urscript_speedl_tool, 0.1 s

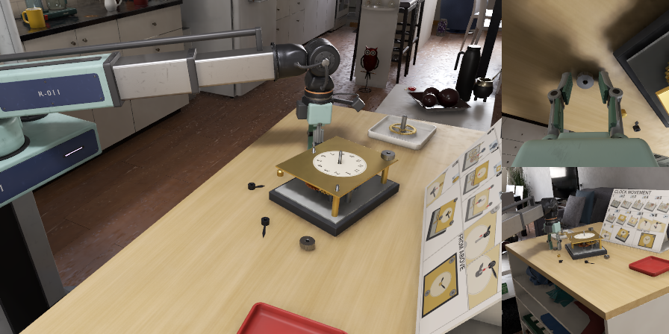R 147 472 897, 0 100 0, 6 0 -100, 42. Base. Camera 489, -1 50 87, 100 1 0

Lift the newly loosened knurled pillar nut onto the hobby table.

speedl(in_tool([0.000, 0.000, 0.000, 0.00, 0.00, 0.00]), a=5)
rq_move(144)
set_base([0.000, 0.000, 0.00])
